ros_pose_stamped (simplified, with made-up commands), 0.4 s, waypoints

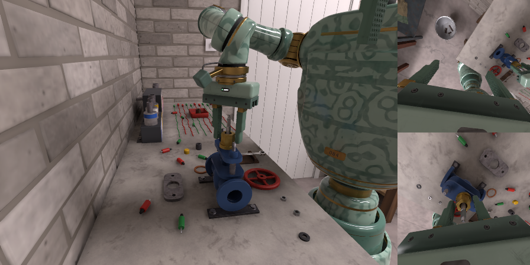R 497 -69 162, 0 0 -100, 47 -89 0, 43. L 513 231 356, 0 0 -100, 0 -100 0, 110. Base. Camera 771 288 334, -45 -82 -35, -88 48 0
right_pose: {position: {x: 0.4974, y: -0.0688, z: 0.1617}, orientation: {x: 0.971, y: 0.240, z: 0.001, w: 0.001}}
right_gripper: {position: 0.0428}
left_pose: {position: {x: 0.5130, y: 0.2312, z: 0.3559}, orientation: {x: 1.000, y: 0.000, z: -0.001, w: 0.000}}
left_gripper: {position: 0.1100}
base: {forward: 0.0000, left: 0.0000, turn_left: 0.000}

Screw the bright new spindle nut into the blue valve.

right_pose: {position: {x: 0.4967, y: -0.0690, z: 0.1619}, orientation: {x: 0.973, y: 0.232, z: 0.002, w: 0.000}}
right_gripper: {position: 0.0109}
left_pose: {position: {x: 0.5127, y: 0.2311, z: 0.3560}, orientation: {x: 1.000, y: 0.000, z: 0.000, w: 0.000}}
base: {forward: 0.0000, left: -0.0004, turn_left: 0.001}
